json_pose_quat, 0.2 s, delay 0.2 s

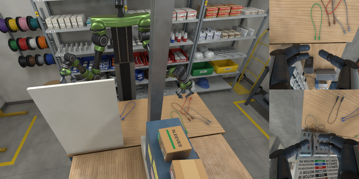R 433 -501 372, 47 17 -87, -34 94 0, 22, tips 0 -20 130, 12 18 131, -12 19 131. L 700 406 322, 12 -3 -99, 13 99 -1, 21, tips 0 20 130, 12 -18 130, -12 -19 130. Base. Camera 1507 -76 1113, -77 9 -63, 14 99 -3
{"right": {"position": [0.433, -0.501, 0.372], "rotation": [0.255, -0.169, 0.951, 0.043], "gripper": 0.022, "thumb": [0.000, -0.020, 0.130], "index": [0.012, 0.018, 0.131], "middle": [-0.012, 0.019, 0.131]}, "left": {"position": [0.700, 0.406, 0.322], "rotation": [0.061, 0.065, 0.996, -0.011], "gripper": 0.021, "thumb": [0.000, 0.020, 0.130], "index": [0.012, -0.018, 0.130], "middle": [-0.012, -0.019, 0.130]}, "base": [0.000, 0.000, 0.000]}

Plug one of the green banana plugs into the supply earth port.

{"right": {"position": [0.433, -0.501, 0.326], "rotation": [0.255, -0.168, 0.951, 0.043], "thumb": [0.000, -0.021, 0.130]}, "left": {"position": [0.700, 0.406, 0.275], "middle": [-0.012, -0.019, 0.131]}}
